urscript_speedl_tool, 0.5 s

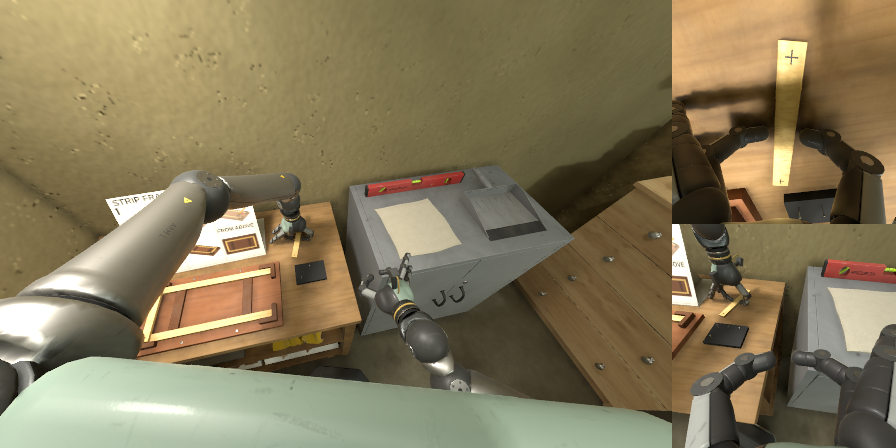R 112 592 286, -27 47 84, 93 -10 36, 16, tips 0 -18 129, 23 102 129, 0 16 131, -23 102 129. L -158 765 520, 0 100 0, 100 0 -6, 31, tips 0 25 129, 23 -103 129, 0 -24 131, -23 -101 130. Base. Head 5 52. Camera 765, 0 79 62, 100 0 0

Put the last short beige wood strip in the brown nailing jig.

speedl(in_tool([0.000, 0.000, 0.000, 0.00, 0.00, 0.00]), a=5) # right
rq_move(222) # right
set_thumb([0.000, 0.000, 0.000]) # right
set_index([0.000, 0.000, 0.000]) # right
set_middle([0.000, 0.000, 0.000]) # right
set_ring([0.000, 0.000, 0.000]) # right
speedl(in_tool([0.000, 0.000, 0.000, 0.00, 0.00, 0.00]), a=5) # left
rq_move(219) # left
set_thumb([0.000, -0.014, 0.000]) # left
set_index([0.000, 0.000, 0.000]) # left
set_middle([0.000, 0.016, 0.000]) # left
set_ring([0.000, 0.000, 0.000]) # left
set_base([0.000, 0.000, 0.000])
set_head([0.00, 0.00])
